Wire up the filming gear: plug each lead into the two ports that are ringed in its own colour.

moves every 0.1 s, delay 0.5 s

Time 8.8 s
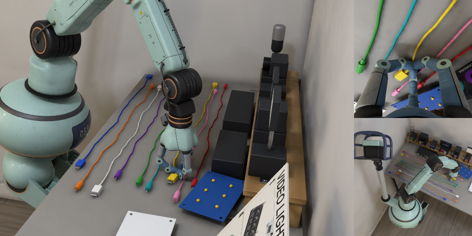C527 R511664493500600500600500492000t500495632i508504632m494505632e471540539

R501481503500498500500
R503473513500491500500
R505471526499483500500i469482456
R507480537499476500500t500524476i470483462m529482462
R510490545499471500500t500521480i473484469m527483469
R510496548499469501500t500518484i476486475m524485475
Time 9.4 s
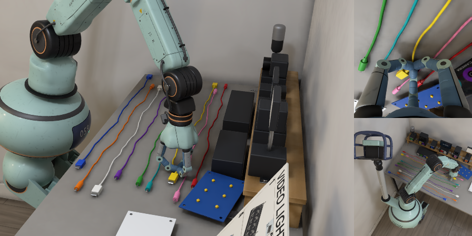C527 R511660494500600500600500493000t500495632i507504632m494505632e470538541

R510498549499469500500t500515487i479488480m520487480
R510499550499468500500t500514489i481489483m519488483
R510499549499469500500t500516487i479488480m520487480
R510499549499469499500t500515488i481489482m519488482
R510498548499469499500t500518484i477487476m522486477
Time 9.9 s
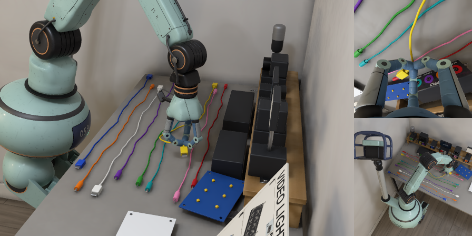C527 R515651514500600498593501538000t500495632i508504633m494505632e467529554

R509499548499469499500i477487475m523486476
R510499549500468499500t500520482i475486473m525485473
R510499550500468499500t500521480i474485470m526484470
R511501548500469499500t500523477i471484465m528483465
R512507543500472499500t500525475i470483461m530482462
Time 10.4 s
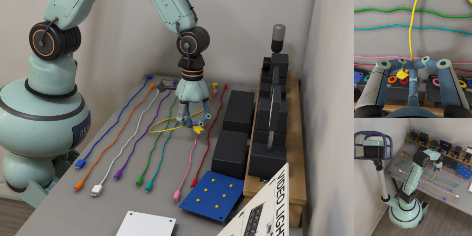C527 R521651540503600495556502583000t500494633i508504634m494505633e465525566

R513514534500477499500t500526471i469482456m531481457
R512517520501485499500t500527470i468482453m532480454
R510517509501494499500
R505510502t500526471i469482456m531480457
Rt500524475i470483462m530481463
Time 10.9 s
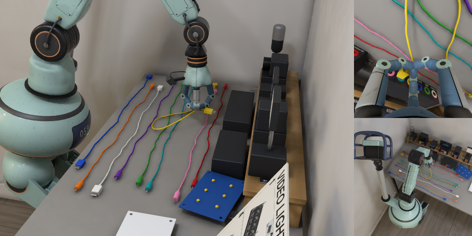C527 R527652566507600497501503600000t500495633i507504634m494505633e467524575

R500500499t500522478i473484467m527483468
Rt500519482i476486473m524485474
R500500500500499500500t500516486i479488479m521487480
Rt500515487i480489481m519487482
R500500500500500500500
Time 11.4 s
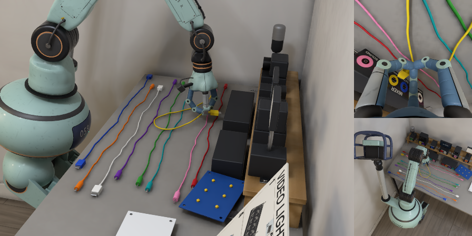C527 R532658571509600498487503599000t500495633i507504633m494505633e472528576

hold
hold
R501500501500504500500
R503500503500508500500
R505500504500511500500
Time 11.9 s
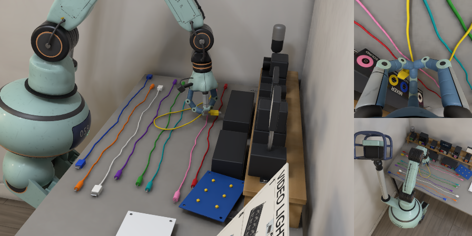C527 R532658571509600498487503599000t500495634i507504634m494505633e472528576

R506499504500513501500
R506499503500510501500
R506500501500506500500
R504500500
hold
hold
